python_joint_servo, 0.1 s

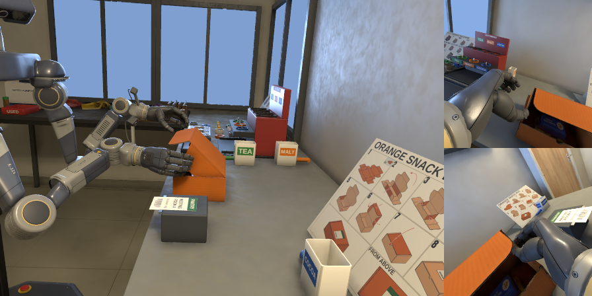R joints 10 39 -68 93 -46 -77 146, 605 -6 914, 88 42 -21, 46 -87 19, 0, tips 15 37 124, 19 53 125, 4 51 126, -12 56 121, -28 51 109. L joints 20 19 1 123 23 -67 39, 538 257 966, 70 -50 -51, -70 -63 -34, 57, tips 15 -11 124, 21 -83 126, 4 -83 125, -12 -83 122, -27 -86 109. Torso joints 442. Base. Camera 699 -955 1204, 1 97 -25, 100 1 6
right.servo_j([0.170, 0.682, -1.185, 1.625, -0.795, -1.347, 2.550])
right.gripper.move(0.000)
right.move_thumb(0.015, 0.037, 0.124)
right.move_index(0.019, 0.053, 0.125)
right.move_middle(0.004, 0.051, 0.126)
right.move_ring(-0.012, 0.056, 0.121)
right.move_little(-0.028, 0.051, 0.109)
left.servo_j([0.343, 0.335, 0.019, 2.153, 0.402, -1.168, 0.680])
left.gripper.move(0.057)
left.move_thumb(0.015, -0.011, 0.124)
left.move_index(0.021, -0.083, 0.126)
left.move_middle(0.004, -0.083, 0.125)
left.move_ring(-0.012, -0.083, 0.122)
left.move_little(-0.027, -0.086, 0.109)
torso.move(0.442)
base.move(0.000, 0.000, 0.000)

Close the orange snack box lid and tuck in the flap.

right.servo_j([0.172, 0.681, -1.187, 1.623, -0.785, -1.340, 2.543])
right.move_thumb(0.013, 0.051, 0.119)
right.move_index(0.019, 0.040, 0.120)
right.move_middle(0.004, 0.048, 0.125)
right.move_ring(-0.012, 0.055, 0.121)
right.move_little(-0.028, 0.052, 0.109)
left.servo_j([0.346, 0.617, -0.066, 2.120, 0.355, -1.515, 0.564])
left.gripper.move(0.058)
left.move_index(0.021, -0.083, 0.125)
